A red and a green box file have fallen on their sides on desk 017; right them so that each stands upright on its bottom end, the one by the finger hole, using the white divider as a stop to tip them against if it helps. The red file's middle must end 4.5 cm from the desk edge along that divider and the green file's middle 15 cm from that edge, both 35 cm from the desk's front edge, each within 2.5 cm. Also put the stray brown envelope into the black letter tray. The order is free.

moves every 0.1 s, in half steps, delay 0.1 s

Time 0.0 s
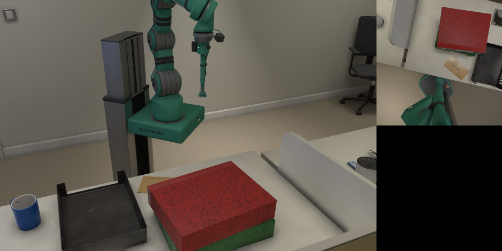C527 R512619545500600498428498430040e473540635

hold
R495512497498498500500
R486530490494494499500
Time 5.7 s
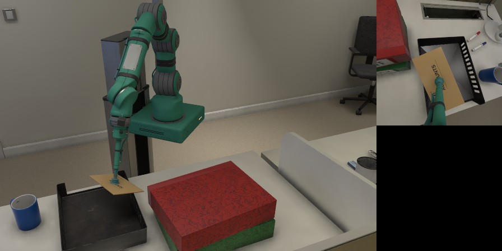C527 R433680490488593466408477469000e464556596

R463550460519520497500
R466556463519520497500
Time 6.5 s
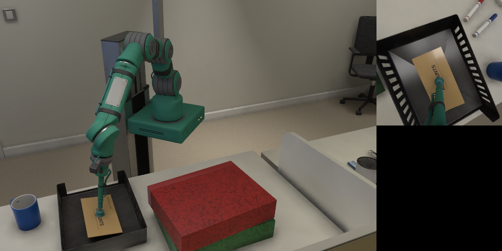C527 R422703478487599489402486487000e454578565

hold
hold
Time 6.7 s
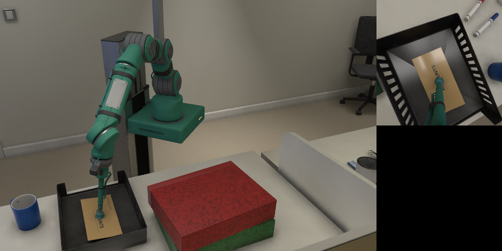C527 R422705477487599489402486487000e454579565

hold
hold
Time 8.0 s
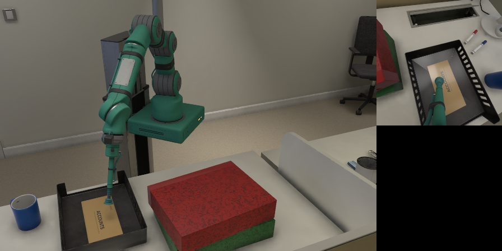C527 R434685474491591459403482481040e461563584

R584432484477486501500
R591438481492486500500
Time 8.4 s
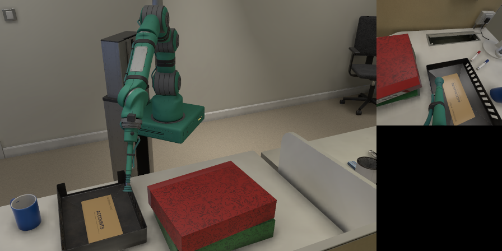C527 R452671471496583444406478475040e468557595

R598466485529490501500
R596474487533492500500
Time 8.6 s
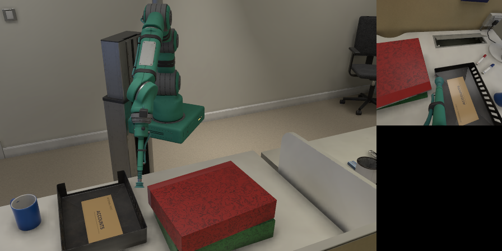C527 R462666469498586450407480469040e471556593

R592482488533494500500
R587488489531494499500
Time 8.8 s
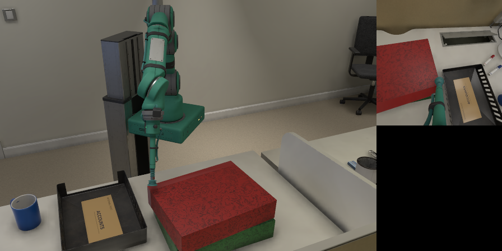C527 R473663467498592460408483464040e474557587

R582492492531496499500
R576494492529496499500
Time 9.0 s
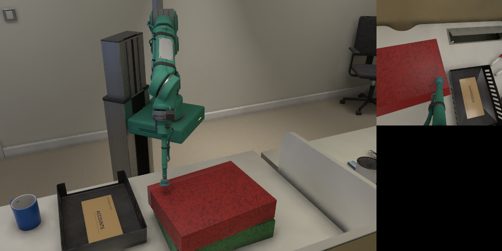C527 R482662466499596472409487461040e477560579

R570496493525496500500
R565496494523496499500
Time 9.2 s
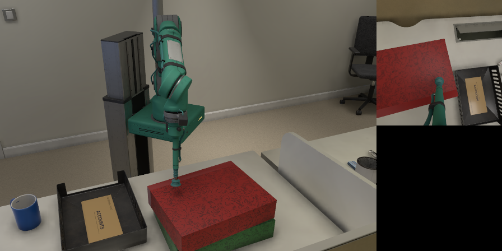C527 R491661465499598482409492458040e481565571

R567498494521496497500
R564500493519496497500
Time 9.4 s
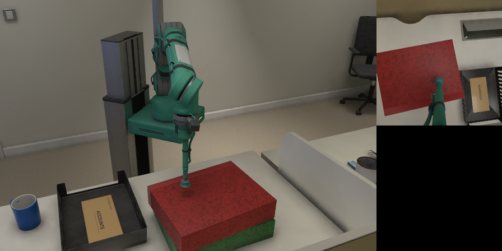C527 R498661464499600491410495457040e484570565

R540498497511496499500
hold
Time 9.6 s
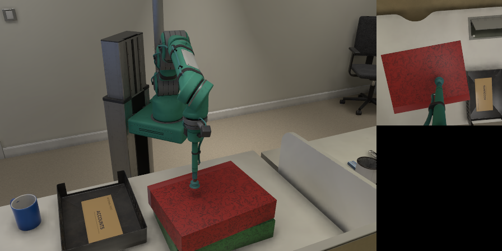C527 R505661463500600499411499455040e488576558

hold
R498498501
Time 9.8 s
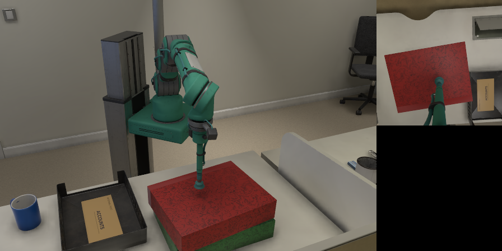C527 R507661463500600500411500454040e489578557

hold
hold
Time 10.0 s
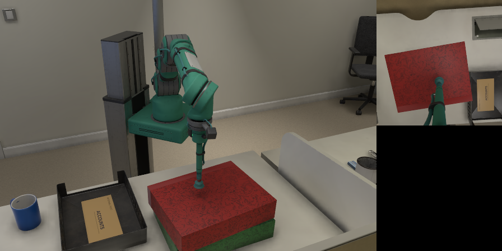C527 R507661463500600500411500454040e489578557

hold
R498498501
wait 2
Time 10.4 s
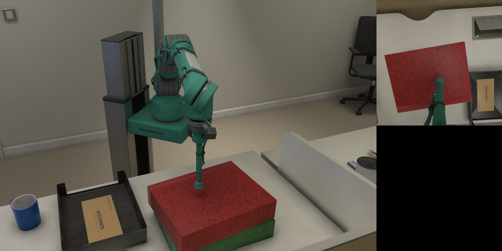C527 R507661463500600500411500454040e489578557

hold
R504512501
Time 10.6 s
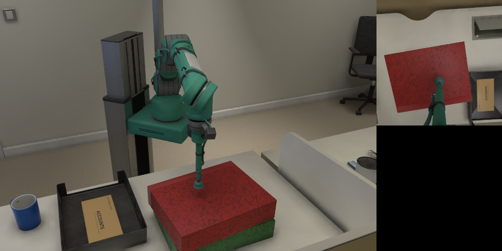C527 R507661463500600500411500454040e488578557

R506528501500500500460
R506538501
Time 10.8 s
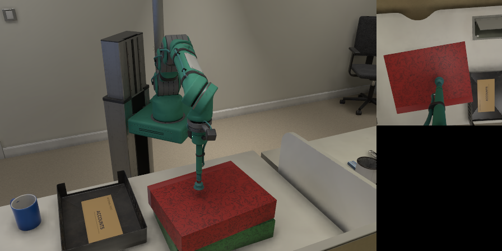C527 R507663462500600500411500454040e489578557

R504534499
R502530500
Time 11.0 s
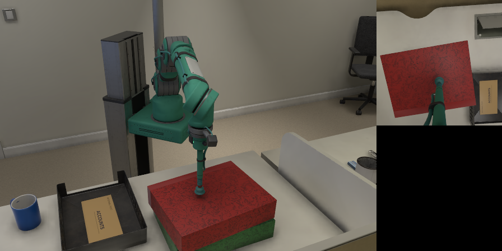C527 R508667462500600500411500454040e489579556

R500524502
R500510502
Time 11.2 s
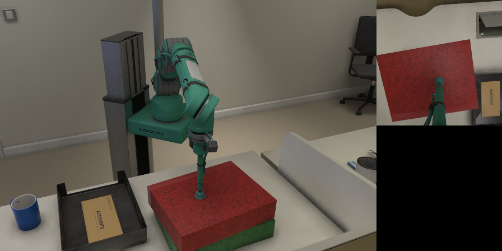C527 R508671462500600500411500454000e489580556

hold
R500506500
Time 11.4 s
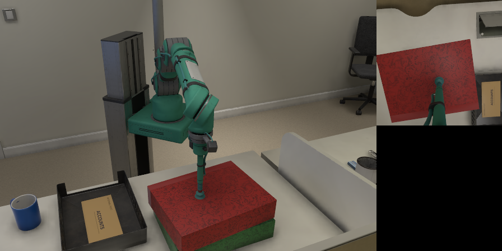C527 R508671462500600500411500454000e489581556

hold
R500504500
R500492500
R502476500500496500500
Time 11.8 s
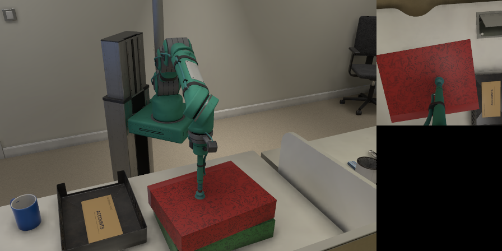C527 R508671462500600500411500454000e489581556

R504458501500488502500
R508444502497482503500
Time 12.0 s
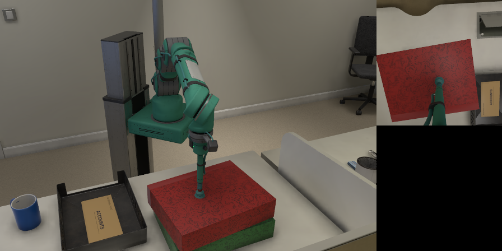C527 R508669463499600500412499452000e489580556

R512440503497474503500
R515446506497468505500
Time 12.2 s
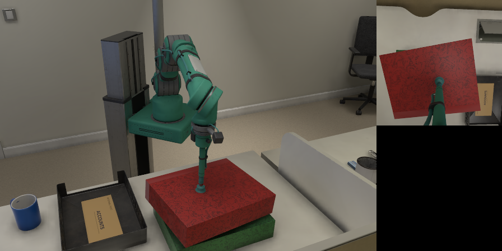C527 R509664463497600498417497445000e490578557

R517454508495466505500
R516460510495464505500
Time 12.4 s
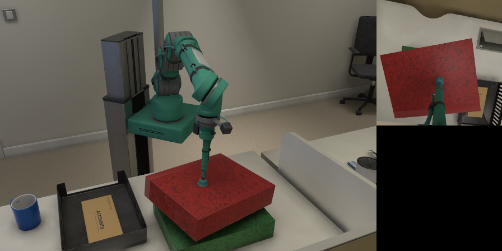C527 R511659464494600496425493434000e492576559

R520462511495464505500
R524464510495466503500
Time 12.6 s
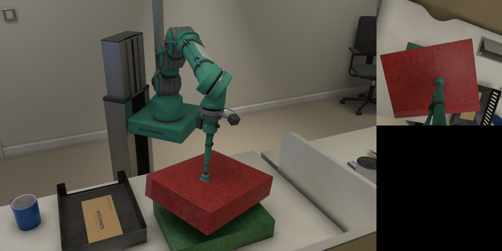C527 R512655465493599492435489425000e492572563

R526466513495466503500
R527468515493466502500
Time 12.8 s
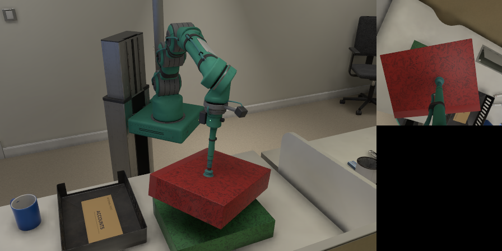C527 R515652466492599488446486417000e493569566

R527470515493466504500
R529468515491466504500
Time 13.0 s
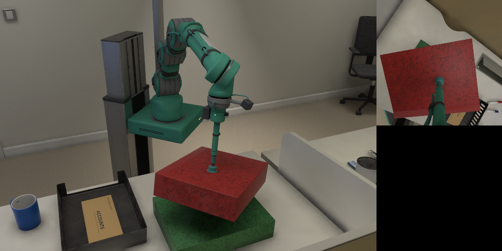C527 R518649468493598484458482411000e494566570

R531470516491466502500
R531470516491466502500
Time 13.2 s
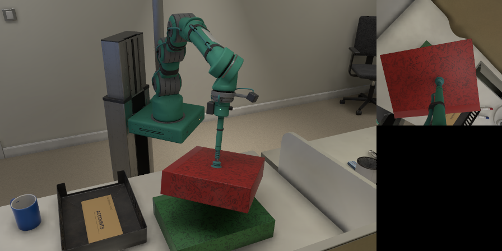C527 R521646470493597478471477407000e494562575

R531470516491466502500
R533474516490468500500
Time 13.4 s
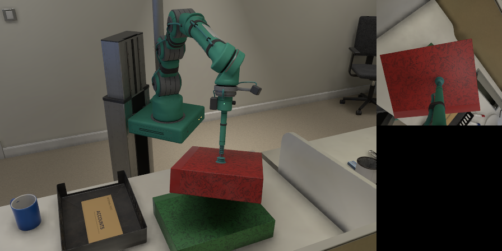C527 R525644471495596473484473405000e494559580

R535474517490468500500
R535472517490466500500
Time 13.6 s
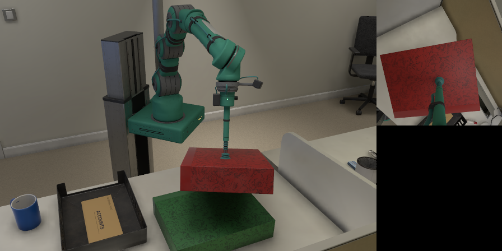C527 R529641473499595468496468405000e494556584

R535474517488466499500
R535474517488468497500
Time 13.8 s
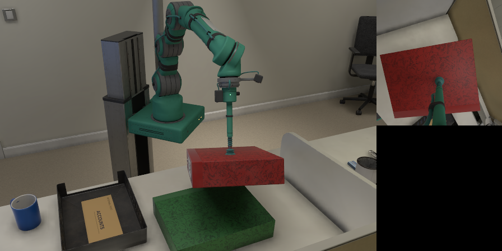C527 R532639475504593463509463407000e493554589

R536476519488468497500
R537476517487466495500
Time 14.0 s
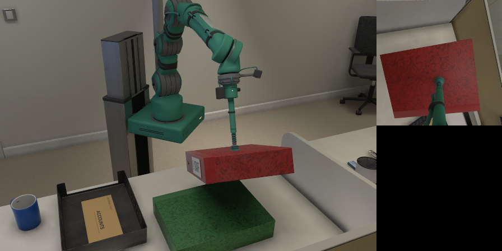C527 R536637478510591459520458411000e491551594

R535478517487468495500
R535476517489468495500
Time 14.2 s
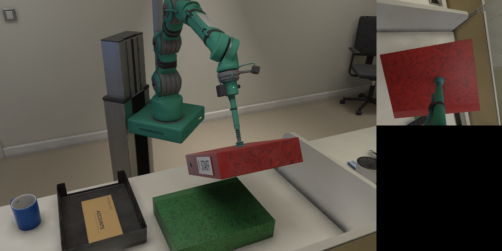C527 R540635480518588455530452418000e489549599

R537478517487468493500
R537480517488468491500
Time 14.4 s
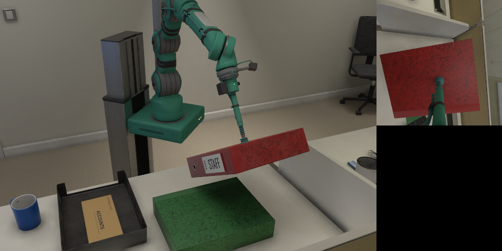C527 R544633482525585454540447425000e488548602

R535478517488470491500
R535480517488470491500
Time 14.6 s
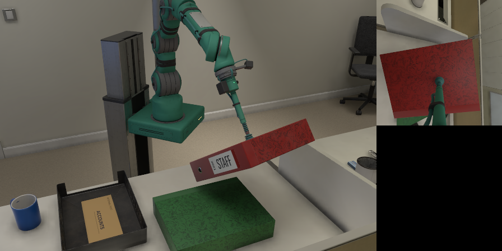C527 R548631484534581453546441433000e486547605

R536482519488468489500
R536482519489468487500
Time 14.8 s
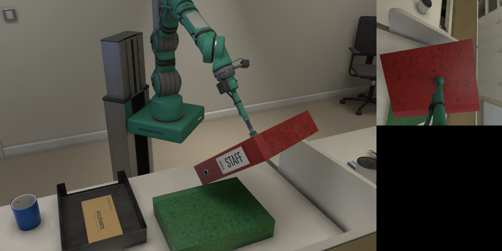C527 R552629486543577453551436443000e485547608

R535484517489470485500
R535488517490470483500
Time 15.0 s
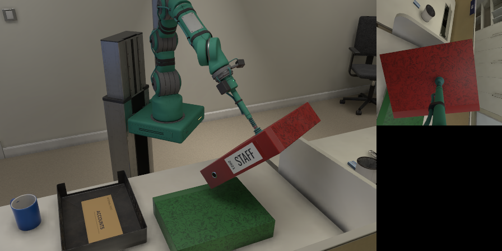C527 R556628488553572455554431453000e483547609

R535488517490470483500
R535488517490472483500
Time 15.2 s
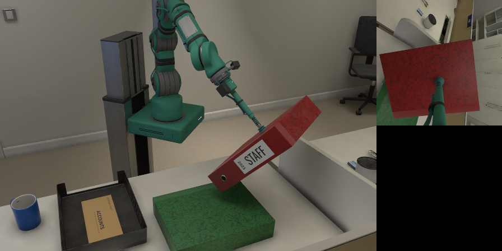C527 R560627490562566459555425462000e483548609

R535490517490472481500
R535492517491470479500
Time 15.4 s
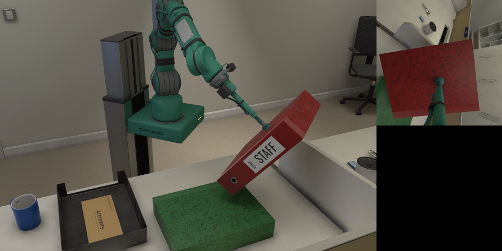C527 R563626492571561463554420472000e482550608

R533494516493472478500
R531498516496472476500
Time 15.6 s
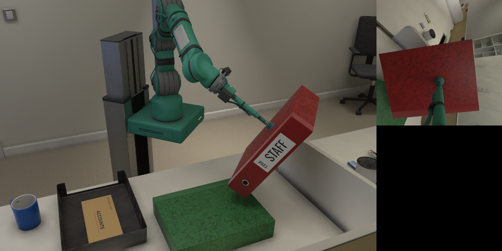C527 R567626494579553470550415481000e482552605

R531502516496472474500
R530506514496474474500
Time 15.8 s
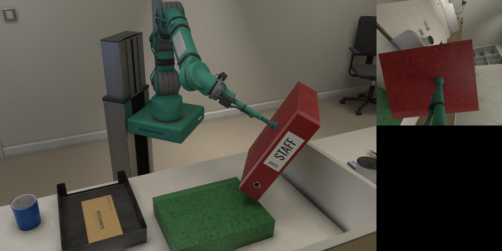C527 R570626496586546479544411488000e483555600

R530510514497474472500
R526512511497474472500
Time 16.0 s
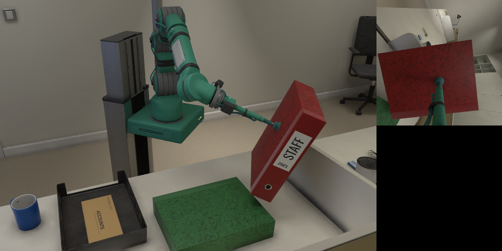C527 R573628497592537487536407494000e483559594

R522520510499476471500
R522526510501476471500
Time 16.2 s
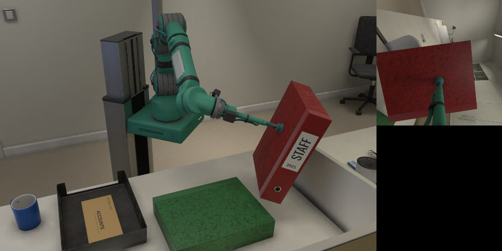C527 R576630498596527496527404499000e484564587

R520534509503478472500
R517534506503480472500
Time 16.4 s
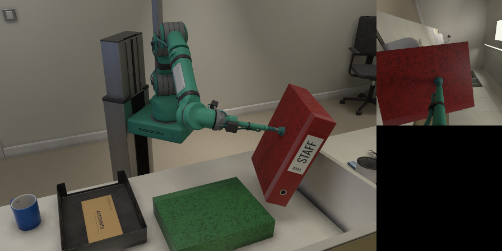C527 R578633499598518506518402501000e485571579

R515536508505482472500
R513538505507482473500
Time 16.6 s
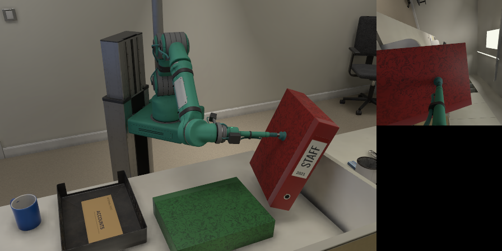C527 R579638500599508514508400501000e487579571

R514540503506482475500
R514534503506484477500
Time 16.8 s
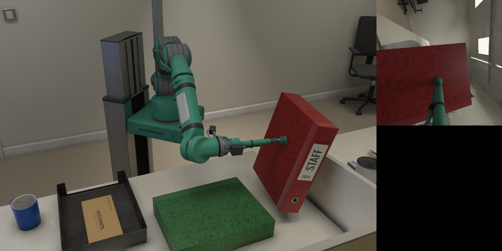C527 R580643500598498522499400499000e489588564

R514530503508486477500
R513528505508488477500
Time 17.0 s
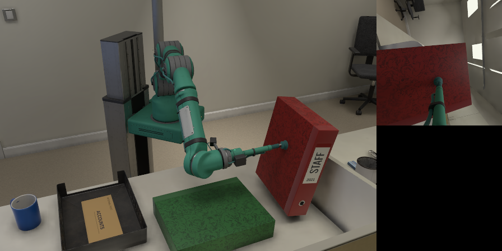C527 R582647500596490528491400497000e491597558

R517526506507490479500
R515514506506492483500
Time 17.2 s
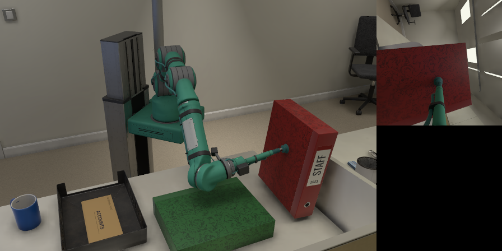C527 R583650501593482532483402494000e493607554

R509504504
hold
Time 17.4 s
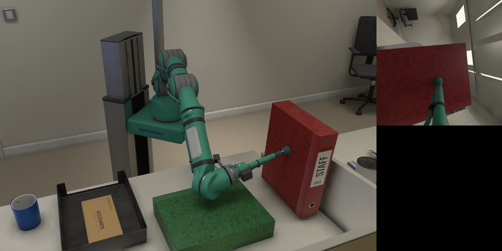C527 R584652501591478535479403492000e495613552

hold
hold
